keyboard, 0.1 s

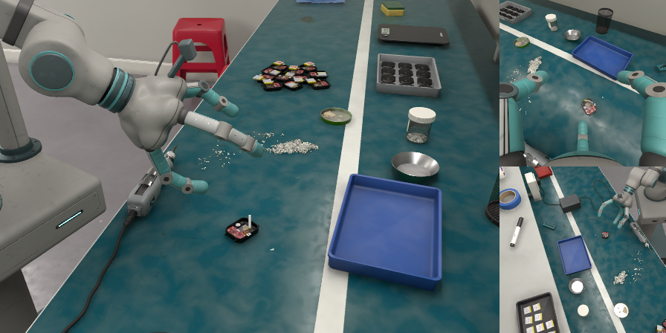R -39 390 659, 77 61 21, -4 38 -92, 140, tips 0 -80 179, 69 40 178, -69 40 178. Camera 554, 0 54 84, 100 0 0

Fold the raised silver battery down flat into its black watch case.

> d1 f3 s5 e1 l1
